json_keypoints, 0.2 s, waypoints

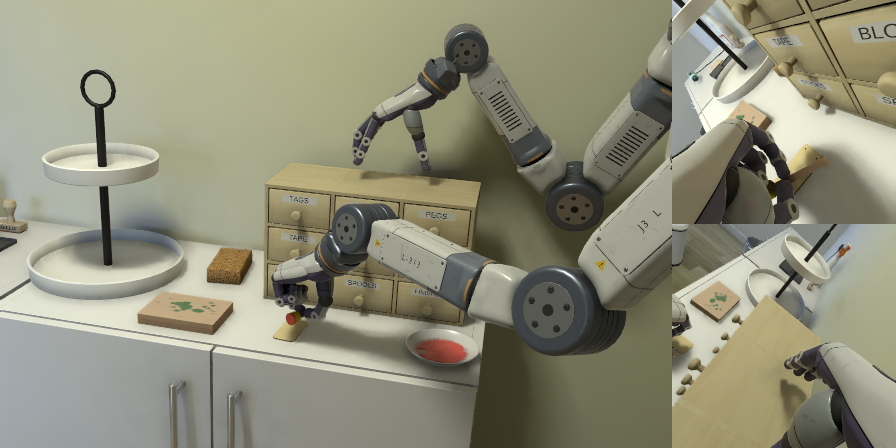R 527 -244 248, 0 0 -100, 100 0 0, 96, tips 15 -12 123, 21 106 124, 4 106 125, -13 107 122, -28 104 102. L 622 -39 32, 8 -4 -100, -91 41 -9, 0, tips 18 -37 106, 20 -53 108, 7 -45 63, -11 -42 56, -22 -42 51. Camera 344 998 562, 20 -92 -33, -97 -23 4
{"right": {"points": [527.3, -244.3, 367.6, 469.3, -244.4, 247.6, 585.3, -244.4, 247.6], "thumb": [14.9, -12.0, 123.1], "index": [21.1, 105.6, 124.2], "middle": [3.9, 106.3, 125.3], "ring": [-12.6, 106.7, 121.6], "little": [-28.1, 104.4, 102.2]}, "left": {"points": [612.9, -34.6, 151.8, 613.4, -35.2, 31.4, 631.5, -43.5, 33.2], "thumb": [17.8, -36.6, 106.2], "index": [20.4, -53.0, 108.4], "middle": [6.6, -44.6, 63.2], "ring": [-10.5, -42.4, 56.2], "little": [-21.9, -41.6, 50.8]}}

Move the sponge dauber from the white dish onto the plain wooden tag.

{"right": {"points": [527.0, -244.4, 367.7, 469.0, -244.4, 247.7, 585.0, -244.5, 247.7]}, "left": {"points": [632.0, -33.2, 147.7, 634.6, -34.3, 27.3, 653.3, -41.1, 29.4], "thumb": [18.7, -44.5, 102.2], "index": [20.6, -46.0, 104.3], "middle": [6.6, -44.6, 63.1], "ring": [-10.7, -42.6, 55.9], "little": [-21.5, -41.5, 50.7]}}
